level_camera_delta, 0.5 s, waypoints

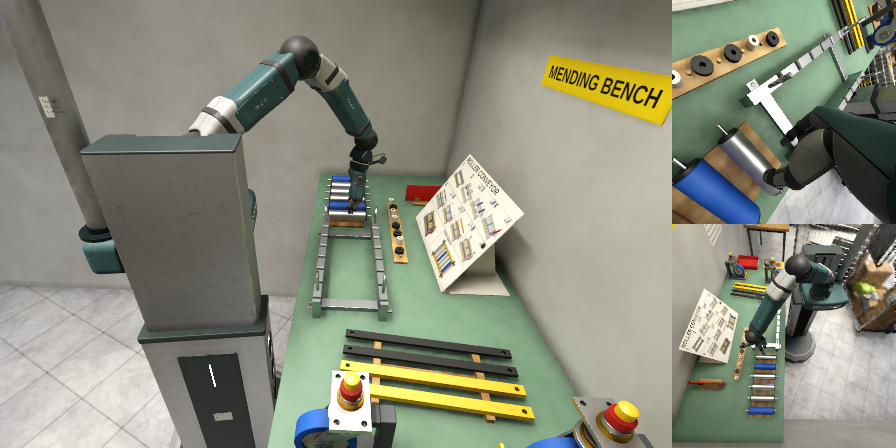R 65 563 1067, -24 87 43, -4 44 -90, 27, tips 15 18 125, 15 76 125, 6 44 74. Base. Camera 654, 1 52 86, 100 -2 0

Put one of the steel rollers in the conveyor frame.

R500507502495507502499t500500500i500500500m500500500 B500500500
